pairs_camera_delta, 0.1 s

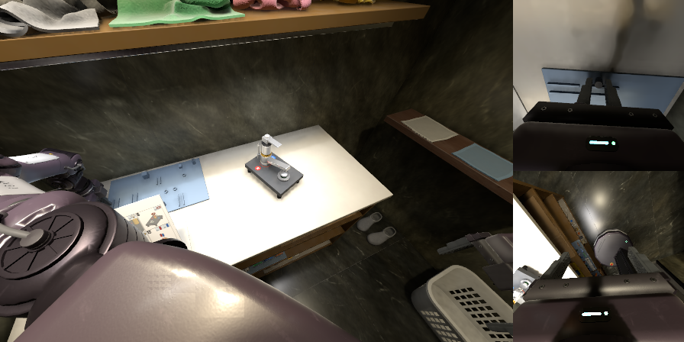R 410 217 328, 0 64 77, 3 77 -64, 110. L -636 152 729, 0 65 76, -35 -71 60, 23. Base. Camera 685, 0 -64 -77

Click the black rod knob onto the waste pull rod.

R: position x=+0 y=+0 z=+0 | L: position x=+0 y=+0 z=+0 grip=-22 | base forward=+0 left=+0 turn_left=+0.0
